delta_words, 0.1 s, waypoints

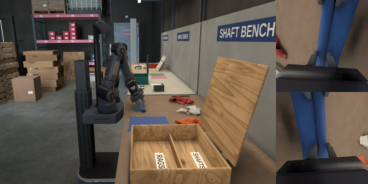R 29 546 1751, 44 90 -1, 90 -44 0, 32. L 30 546 1897, 44 90 1, -90 44 -3, 32. Base. Camera 1374, 0 23 97, 100 1 0

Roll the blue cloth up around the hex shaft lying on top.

R right 2 up 1 tipleft 8 L right 2 up 1 near 1 tipleft 9 B500500500
